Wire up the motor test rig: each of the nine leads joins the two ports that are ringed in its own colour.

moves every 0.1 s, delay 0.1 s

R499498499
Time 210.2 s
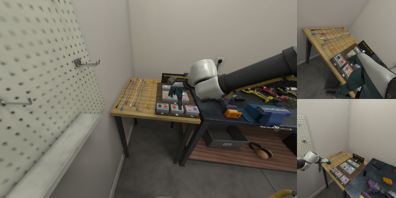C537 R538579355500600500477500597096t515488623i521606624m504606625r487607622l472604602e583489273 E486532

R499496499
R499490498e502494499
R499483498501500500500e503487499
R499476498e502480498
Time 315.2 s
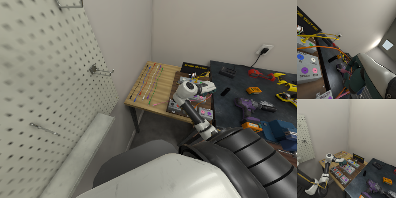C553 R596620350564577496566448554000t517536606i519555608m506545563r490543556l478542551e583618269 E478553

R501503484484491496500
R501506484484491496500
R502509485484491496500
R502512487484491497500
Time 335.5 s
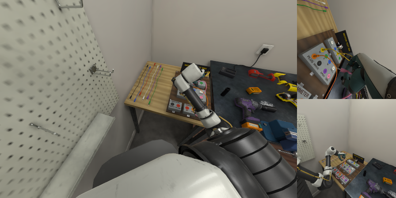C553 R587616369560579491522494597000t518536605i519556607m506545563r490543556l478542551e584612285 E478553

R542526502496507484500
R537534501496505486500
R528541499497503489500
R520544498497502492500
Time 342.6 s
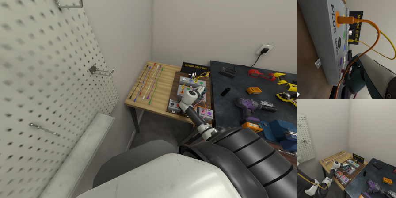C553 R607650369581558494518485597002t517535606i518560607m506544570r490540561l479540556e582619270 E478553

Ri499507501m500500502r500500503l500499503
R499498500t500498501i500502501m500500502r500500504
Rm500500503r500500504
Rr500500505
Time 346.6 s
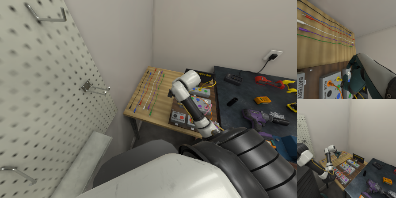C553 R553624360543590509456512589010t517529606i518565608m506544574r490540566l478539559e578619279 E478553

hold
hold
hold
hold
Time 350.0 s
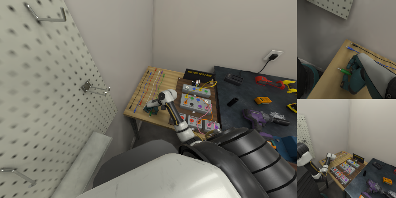C553 R505666340491596474405500531010t517529606i518565608m506544574r490540566l478539559e555629272 E478553

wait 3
R499500500
hold
hold
R500500499
Rt500505501i500495500
R499501499
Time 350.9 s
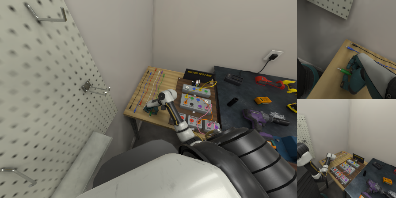C553 R505666340491596474405500531009t518530606i518564608m506544574r490540566l478539559e555629272 E478553

Rt500504500i501495500
R499502499500500500500i501495500
Rt500502500i501495500
Rt499502500i500495500
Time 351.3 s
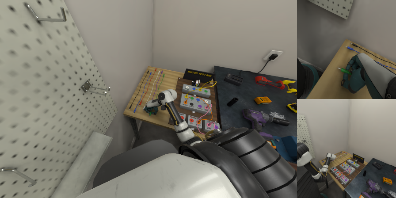C553 R505666341491596474405500531002t518533606i519558608m506544574r490540566l478539559e555629272 E478553

Rt500500499i500499499
Rt500504497i501496497m500500498r500500497l501501498
Rt501509496i502492495m500500497
Rt501509496m500500497r500500497l501500497
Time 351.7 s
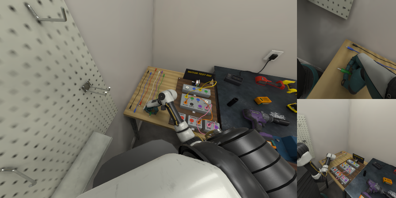C553 R505666341491596475405499531001t518534605i519556607m507544573r490540565l479539558e555629272 E478553

Rt501510496i501490495m500500497r500500497l500500498
Rm500500497r500500497l500500498
Rm500500497r500500497l500500498
Rm500500497r500500497l501501498
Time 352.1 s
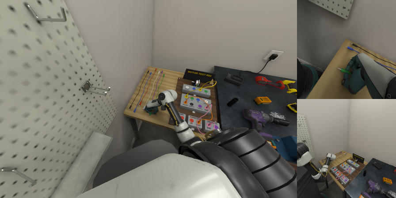C553 R505666341491596475405499531000t518535605i519555607m507544569r490540561l479540555e555629272 E478553

hold
Rm500500497r500501497l500501498
hold
Rm500500497l500501498
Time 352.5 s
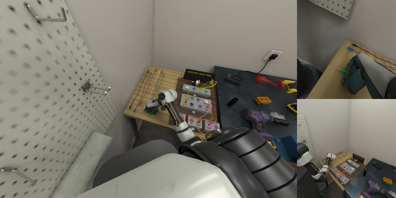C553 R505666341491596474405500531000t518535605i519555607m507544565r490540558l478541553e555629272 E478553

hold
Rm500501498r500501499
R501497500500500499500t501513494i502488494
R505486503501502498500t502515492i503485492r500502499
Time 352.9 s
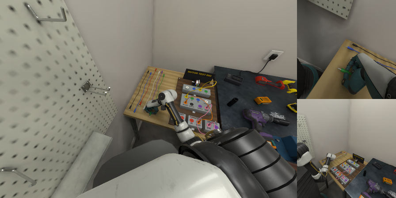C553 R505666340492596474405500531000t518535605i519555607m507545563r490541557l478542551e555628272 E478553

R511474509503504496500t501513493i502488493
R520467515506507493500t501508496i500492496l500500499
R527465519508509491500t501507496i501493496r499501499
R531464521509510489500t501507497
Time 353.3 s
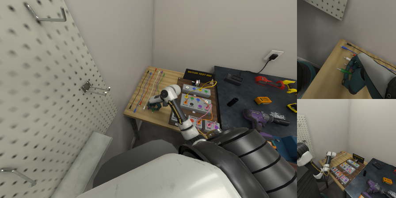C553 R514654346498598482409506540000t517535606i519555608m507545563r490543556l478542551e562626275 E478553

R533463522510511489500
R534463522511511489500t501508496i501492495
R535464522511511488500i501493496
R536465522510512488500t501507496
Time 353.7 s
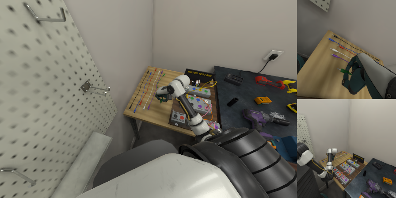C553 R527641355511599495417512554000t517535606i519555608m507545563r489543555l478542550e571622279 E478553

R537466521510512488500t501508496
R537469521511512488500
R539471521511512488500
R541474520510512488500i502492496
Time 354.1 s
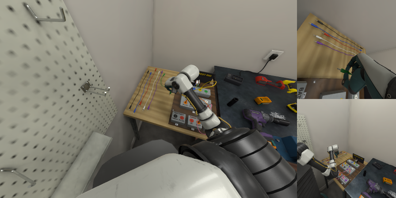C553 R544628365528596506430516570000t517535606i519555608m507545563r489543555l478542550e582614284 E478553

R544477519510512488500i501493496
R546482519509513487500
R547485519509513487500
R548489518509512488500t502509496
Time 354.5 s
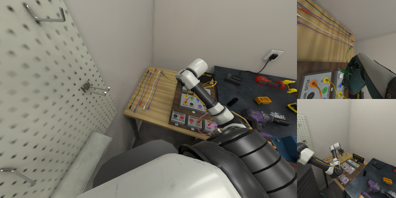C553 R563619373545588512447516583000t517535606i519555608m507545563r489543555l478542550e592604287 E478553

R550491518509512488500t502508496
R551493517509511488500
R550497515509511488500
R551501514508510488500t501510495i502491495
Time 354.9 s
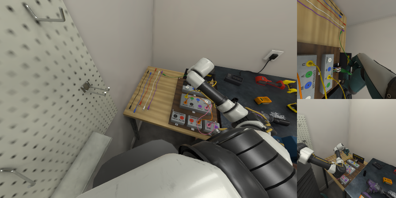C553 R588616382564576513467512594000t518535606i519555608m507545563r489543555l478542550e604592285 E478553

R550505512508509489500t501512494i502489494
R550510510509508490500t501511494i502491494
R548517507509507491500t502512494i501489493
R544526504509504493500t503514492i500488492
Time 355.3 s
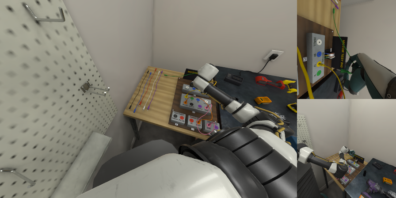C553 R608619386574566513479505598000t517535606i521555608m507545563r489543555l478542550e607588283 E478553

R537534500508502495500t503515491i502487491
R528539497506500497500t502517491i504484490
R519540495505498498500
R509535496t501515493i503486492
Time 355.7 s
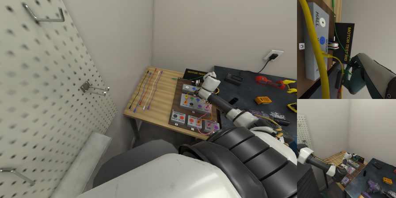C553 R624636386579559518481496598000t518535606i519555608m507545563r489543555l478542550e605594276 E478553

R502526497t501510495i502490494m500501499
R498513499t501508496i502492495
R498505500
R499501500
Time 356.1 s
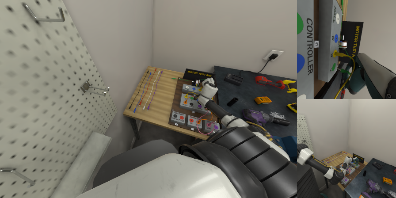C553 R624644385579559519480495598000t518535606i520555608m507546562r489543555l478542550e601600275 E478553

hold
hold
hold
hold
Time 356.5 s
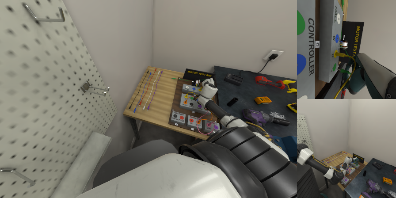C553 R624644385579559519480495598001t518535606i520555608m507546562r489543555l478542550e601601275 E478553

hold
hold
R498498500
R498497500
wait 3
R500500500505500501500
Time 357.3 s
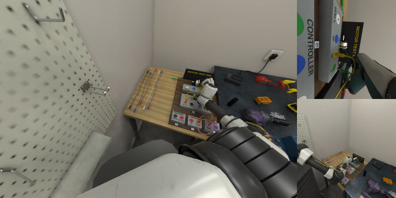C553 R624644385579559519480495598001t518535606i520555608m507546562r489543555l478542550e601600275 E478553

R500502500509500502500
R500505500
R499505500
R498504500
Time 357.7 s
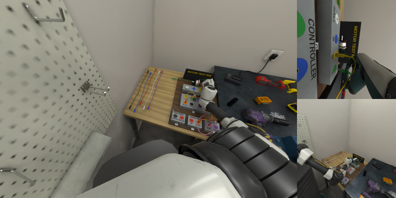C553 R625645386578558524480487597001t518535606i520555608m507546562r489543555l478542550e601601273 E478553

R498503499
hold
R498499499
R497499499
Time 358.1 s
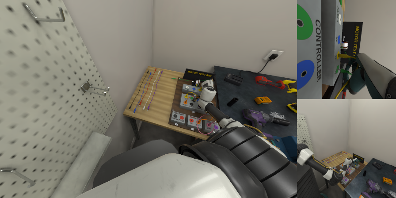C553 R624647386578558524480487597001t517535606i520555608m507546562r489543555l478542550e600603273 E478553

R496499499
R494498499t502510495i501490494m500499501
R493498499t502512494i501488493
R493498498t502514493i501486492
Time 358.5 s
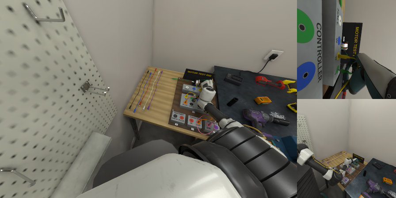C553 R623647386578558524480487597000t517535606i522555609m507545562r489543555l478542550e599603273 E478553

R494499498t502516492i500485490
Rt503518490i502483488
R497498499t503516491i503485490
Rt504518489i504483488
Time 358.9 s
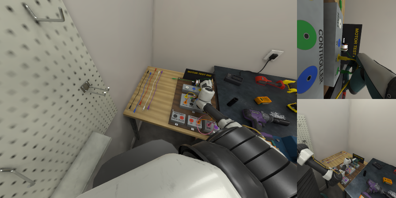C553 R621647385578558524480487597000t516535607i519555609m507545563r489543555l478542550e599604273 E478553

Rt504520488i504481487
hold
hold
hold
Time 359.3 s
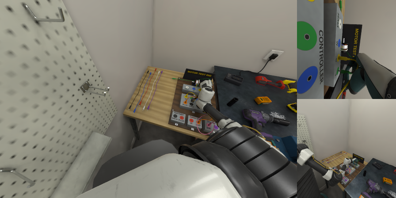C553 R621647385578558524480487597000t515536607i519555609m507545563r489543555l478542550e599604273 E478553

hold
R498499500501500500500t505523485i505479483
R498500500501501500500t506525483i506477481
R498501499500503500500t506525482i506476480
R498502499500505500500
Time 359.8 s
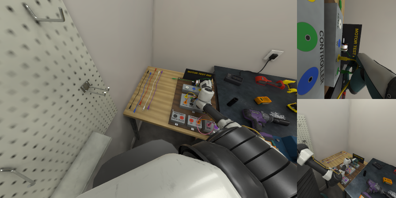C553 R621647385578558524481486597000t515536607i519555609m507545563r489543555l478542550e599604273 E478553

R498503500501506501500t506525482
R498504499500505501500
R498505499500505500500
R499506499500505500500
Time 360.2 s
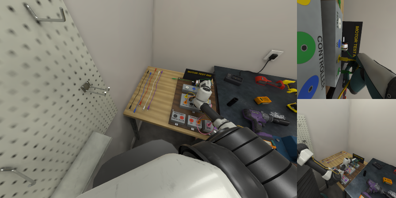C553 R621648385580558518489485598000t514536606i518555609m507545563r489543555l478542550e595608275 E478553

R499506499
R499503499499502500500
R499503499
hold
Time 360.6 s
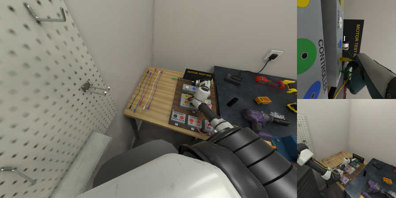C553 R621648385580558515492485599000t514536606i518555609m507545563r489543555l478542550e593609276 E478553

hold
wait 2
R499504499501498501500
R499506498501495501500t507526481i506475479
R499508498502491501500t507526482
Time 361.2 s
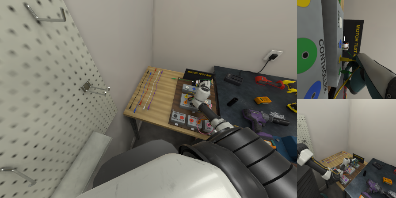C553 R621649385579558518489484598000t514536606i518556609m507545563r489543555l478542550e594608275 E478553

R499509498502488501500
R500508497501487501500
R500508497500487500500
R500507498499491500500
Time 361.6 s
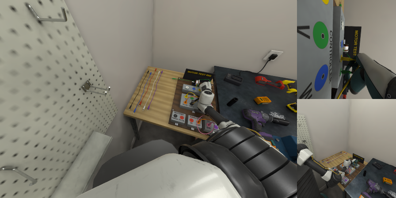C553 R621649386575557534472482594000t512537606i519556609m507545563r489543555l478542550e601603271 E478553

R500507498499495501500
hold
R499506498500499500500
hold
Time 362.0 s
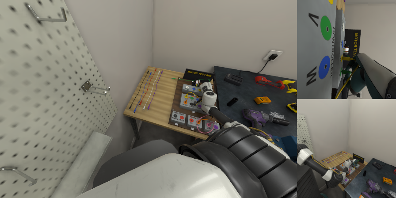C553 R621649386573558537468482593000t512537606i519556609m507545563r489543555l478542550e603601271 E478553

hold
hold
R499507498500502500500
R499509498500504500500
R499509498500508501500
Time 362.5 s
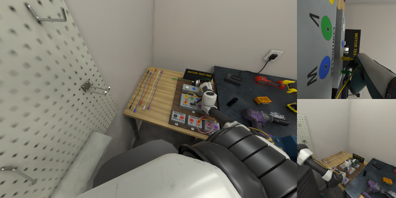C553 R621649386574557536469482593000t512537606i519556609m507545563r489543555l478542550e602602271 E478553

R499507499500512500500
R499506499500514500500
R498506499499514500500
R498506499499510500500
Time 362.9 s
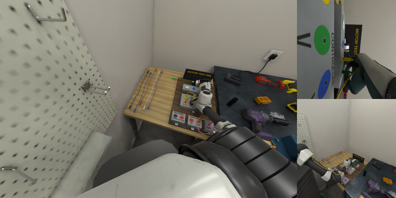C553 R621650385578558525483481597000t512537606i519556609m507545563r489543555l478542550e596607273 E478553

R498506498499505500500
hold
hold
hold
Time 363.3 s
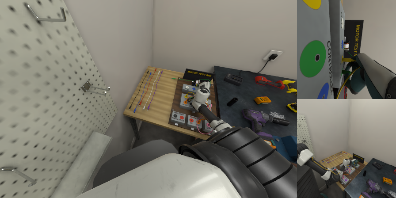C553 R621650385580558518491481598000t512537606i519556609m507545563r489543555l478542550e592610275 E478553

hold
hold
R498502498t509523484i506477481m500500501r500500501l500500501
R498499498t507512494i503488490m500499505r500500503
R498498498500501500500t506499500i500503497m500501507r500499506l501498505
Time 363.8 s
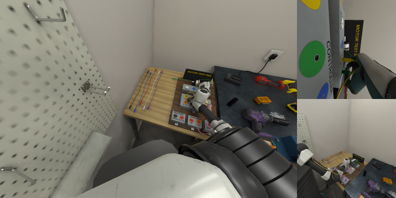C553 R621650385579558518492481598000t512537606i518556609m507544564r490543557l478542551e592610274 E478553

Rt505493500i499509498m500499510r500498506l501498508
R498499499t504492500i499509499
Rt502493500i499507500r500500502
Rt501497500i500502500r500500502
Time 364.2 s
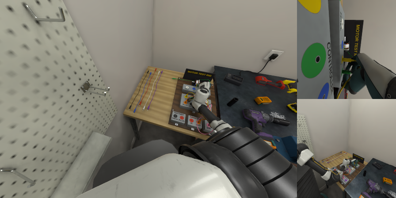C553 R621650384579558518492481598010t518529606i517565607m507543574r490541563l478540559e592610274 E478553

Rl501499501
Rt499501500i500499500r500500502
Rr500500502
hold
R496491500500501501500r500499501
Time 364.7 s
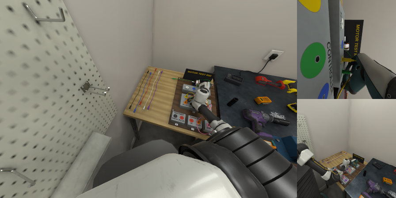C553 R621650384580558518492481598009t517529606i518565607m507543574r490541565l479539560e592610274 E478553

R490478500500502502500
R486465502501504506500
R485458505501506511500
R481455508501507515500
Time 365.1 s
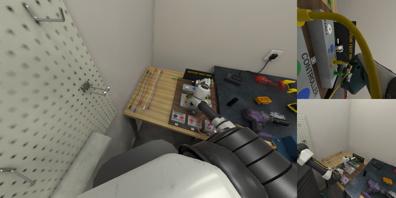C553 R616639385575565514499479598009t517530606i518565607m507543574r490540566l479539560e596606276 E478553

R476458509500506518500
R470466509500505519500
R465475509500503519500
R462484509501501519500
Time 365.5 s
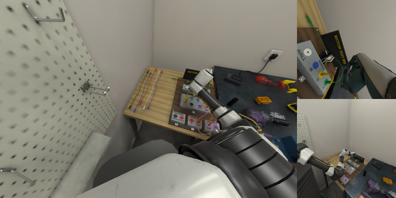C553 R606626388559580510511480597009t517530606i518565607m507543574r490540566l479539560e598601282 E478553

R461490509501500519500
R470495507500500514500
R485497504500500507500
hold
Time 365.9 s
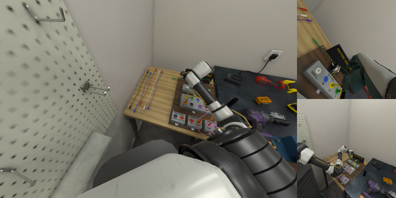C553 R591623392538592510515483597009t517530606i518565607m507543574r490540566l479539560e592604289 E478553

R500498499
hold
B502496504
B506485516
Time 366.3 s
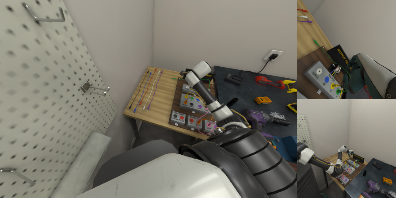C553 R592623392538592510515482597009t517530606i518565607m507543574r490540566l479539560e592604289 E478553

B512471530
B517461540
B518459542
B515465535
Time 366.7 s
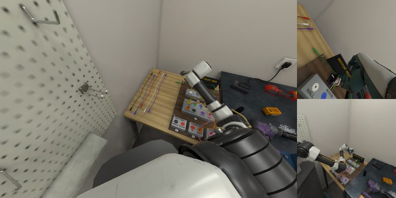C553 R592623393538592511515482597009t517530606i518565607m507543574r490540566l479539560e592603287 E478553

B509479522
hold
hold
hold
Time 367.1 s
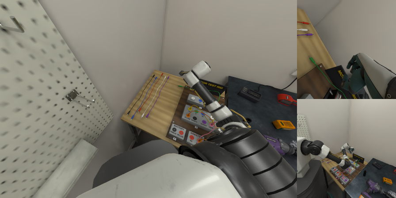C553 R590623390538592511515482597009t517530606i518565607m507543574r490540566l479539560e591604287 E478553

hold
hold
hold
hold
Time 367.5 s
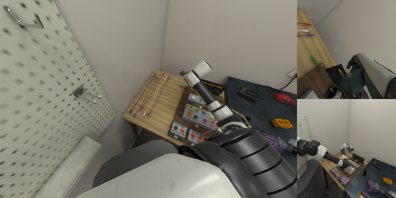C553 R592623392538592510515483597009t517530606i518565607m507543574r490540566l479539560e592603289 E478553

hold
hold
hold
R487503503500500507500
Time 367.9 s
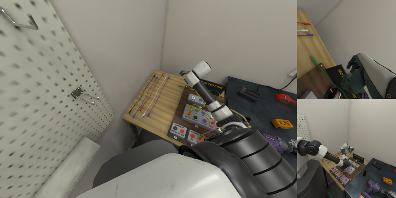C553 R591623392538592510515482597009t517530606i518565607m507543574r490540566l479539560e592604289 E478553

R475509509500499514500
R469514513500499517500
R469518514500499518500
R472524515500500518500
